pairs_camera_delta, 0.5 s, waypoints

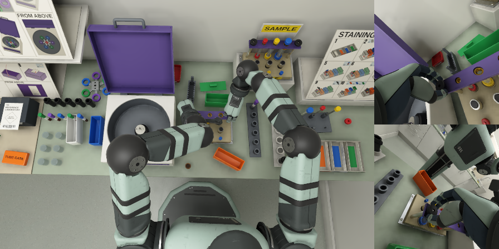R 174 -40 933, 0 25 97, -35 91 -23, 19, tips 12 23 104, 20 55 105, 6 55 105, -9 34 53. L 6 -43 934, 0 26 97, 33 91 -24, 19, tips 14 -23 104, 20 -55 105, 5 -55 105, -8 -34 52. Base. Camera 1036, 0 -25 -97

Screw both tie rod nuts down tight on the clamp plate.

R: position x=-1 y=+0 z=-1 rotation rx=+0.0 ry=+15.5 rz=+59.6 grip=-15 thumb thumb_x=+3 thumb_y=+21 thumb_z=-7 index index_x=-1 index_y=-10 index_z=-3 middle middle_x=-1 middle_y=-10 middle_z=-4 ring ring_x=+0 ring_y=+0 ring_z=-3 | L: position x=+0 y=+2 z=+0 rotation rx=+0.6 ry=+16.2 rz=+59.5 grip=-15 thumb thumb_x=+0 thumb_y=-18 thumb_z=-6 index index_x=-1 index_y=+9 index_z=-2 middle middle_x=+0 middle_y=+9 middle_z=-3 ring ring_x=+0 ring_y=+0 ring_z=-4 | base forward=+0 left=+0 turn_left=+0.0
